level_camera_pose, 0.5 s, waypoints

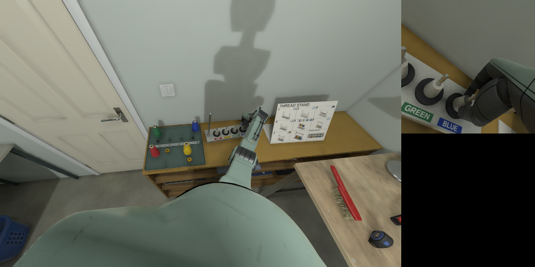R 337 799 657, 10 100 -1, -7 1 100, 10, tips 20 35 149, 21 75 150, 8 54 76, -13 52 67. Base. Head 24 54. Camera 865, 0 81 59, 100 0 0
R584700414510600499493501600010t500500500i500500500m500500500r500500500 B500500500 E500500

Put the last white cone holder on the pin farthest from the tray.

R584696414510600499493501600015t500496500i499505500r500498500
